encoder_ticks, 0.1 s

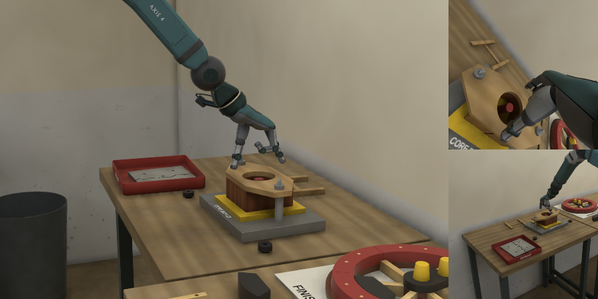R joints 27 66 74 2 -13, 686 -311 983, -3 -13 -99, 96 -29 1, 73, tips 16 -13 123, 15 106 124, 6 44 78. Torso joints 848. Base. Camera -231 -1350 1361, 60 76 -24, 79 -62 0
2355,2795,2893,2067,1904,73,16,-13,123,15,106,124,6,44,78,848,0,0,2048

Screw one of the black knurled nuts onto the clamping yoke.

2352,2783,2907,2065,1906,62,15,-1,125,15,94,126,7,43,75,848,0,0,2048
